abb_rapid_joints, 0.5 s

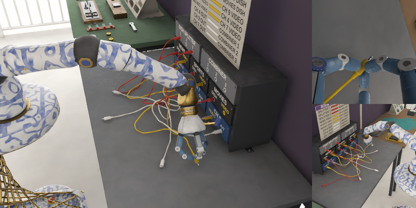R joints 26 72 18 52 118 -62 -17, 644 -339 865, -3 -59 -81, -87 -38 32, 10, tips 0 -14 132, 8 5 130, -12 7 132. Torso joints 571. Base. Camera 315 -970 1628, 23 76 -60, 96 -30 -1
MoveAbsJ [25.7,71.6,18.4,51.9,118.0,-62.4,-16.9], vmax, fine, tool0;
g_MoveTo 9.6;
Set_thumb [0.0,-14.5,131.8];
Set_index [8.4,4.9,130.3];
Set_middle [-12.1,7.4,132.2];
Set_torso [571.5];
Set_base [0.0,0.0,0.0];

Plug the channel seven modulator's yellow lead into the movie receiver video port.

MoveAbsJ [24.1,64.2,15.4,64.6,110.9,-57.3,-15.3], vmax, fine, tool0;
g_MoveTo 0.0;
Set_thumb [0.0,-8.5,128.8];
Set_index [7.7,4.1,130.6];
Set_middle [-7.1,0.4,127.3];
